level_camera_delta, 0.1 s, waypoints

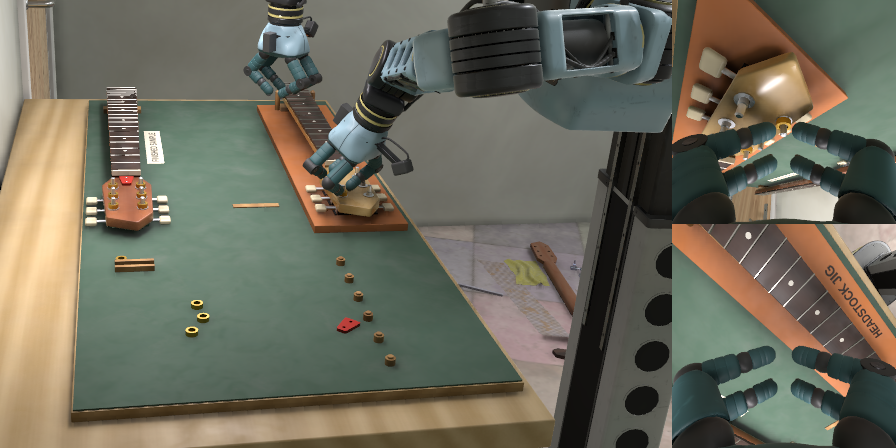R -63 471 1613, 0 100 0, 84 0 -54, 13, tips 19 -15 109, 19 15 109, -19 14 109, -19 -14 109. L 29 515 1318, -35 89 28, -62 0 -78, 13, tips 19 14 109, 19 -15 109, -19 -14 109, -19 14 109. Base. Camera 574, 3 40 92, 100 -7 0

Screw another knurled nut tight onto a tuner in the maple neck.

R500500500500500501501t500500500i500500500m500500500r500500500 L495500497500472501490t500495500i500505500m500507500r500493500 B500500500
